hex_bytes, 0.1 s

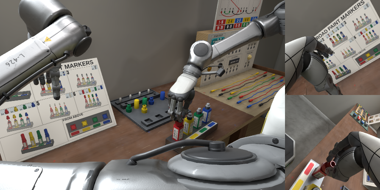R 146 398 647, 0 100 0, -70 0 -72, 14, tips 16 35 134, 26 64 135, 7 67 135, -12 46 60. L -249 255 557, 0 100 0, 61 0 -79, 104, tips 9 10 133, 25 -112 135, 7 -113 135, -11 -113 131. Base. Camera 530, 1 44 90, 100 -3 0

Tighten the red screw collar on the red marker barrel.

7FB8038047FB7FD566C367FF7EF8008008008008008008008008008268017FB803800800800000800800800800800800800800800800800800800800800
